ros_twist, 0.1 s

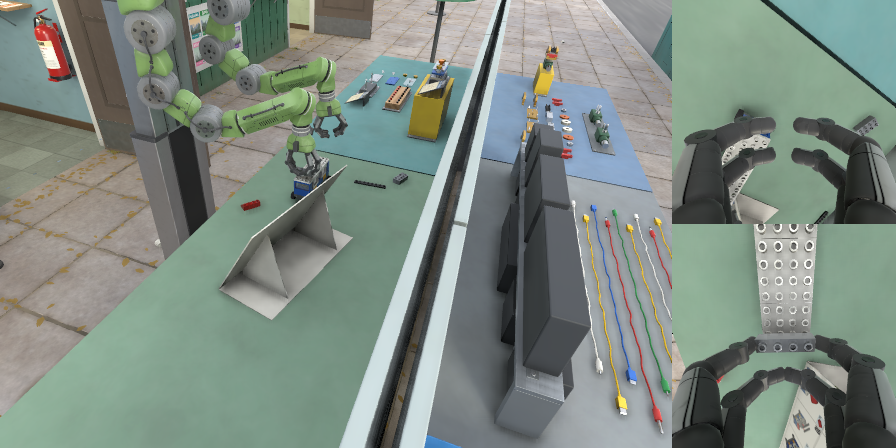R 465 -33 129, 0 0 -100, 100 2 0, 56, tips 19 -34 146, 18 38 146, -18 5 139, -18 -5 139. L 482 208 167, 13 8 -99, 86 49 15, 16, tips 19 16 131, 18 -16 130, -18 -16 130, -18 16 130. Base. Camera 999 -1184 880, -26 75 -61, 93 36 5

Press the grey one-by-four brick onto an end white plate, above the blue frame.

right_twist: {linear: {x: 0.001, y: 0.004, z: 0.001}, angular: {x: 0.00, y: 0.00, z: 0.00}}
right_gripper: {position: 0.041}
right_thumb: {thumb_x: 0.000, thumb_y: 0.000, thumb_z: 0.000}
right_index: {index_x: 0.000, index_y: 0.000, index_z: 0.000}
right_middle: {middle_x: 0.000, middle_y: 0.000, middle_z: 0.000}
right_ring: {ring_x: 0.000, ring_y: 0.000, ring_z: 0.000}
left_twist: {linear: {x: -0.051, y: -0.151, z: -0.102}, angular: {x: -0.08, y: 0.35, z: -1.16}}
left_gripper: {position: 0.016}
left_thumb: {thumb_x: 0.000, thumb_y: 0.000, thumb_z: 0.000}
left_index: {index_x: 0.000, index_y: 0.000, index_z: 0.000}
left_middle: {middle_x: 0.000, middle_y: 0.000, middle_z: 0.000}
left_ring: {ring_x: 0.000, ring_y: 0.000, ring_z: 0.000}
cmd_vel: {linear: {x: 0.000, y: 0.000}, angular: {z: 0.00}}
